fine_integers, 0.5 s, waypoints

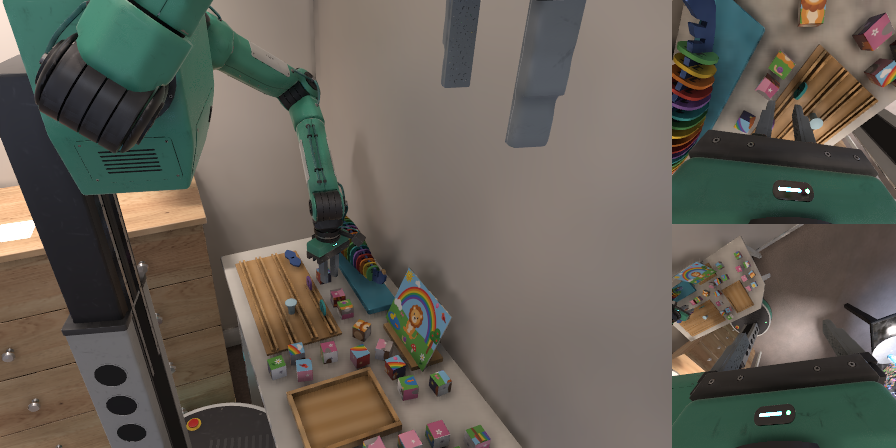R 420 -551 800, 0 0 -100, 0 -100 0, 110. L 371 168 119, 0 0 -100, -76 -65 0, 26. Base. Camera 292 -847 889, 8 85 -52, 99 -11 -2
42005,-55104,80006,-31411,-6,31,11000,37067,16778,11853,28532,-13125,23,2633,0,0,0

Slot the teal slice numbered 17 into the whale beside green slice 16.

42003,-55102,79984,-31406,-7,46,11000,34574,15951,7810,25120,-18832,-13,2633,-3,0,2
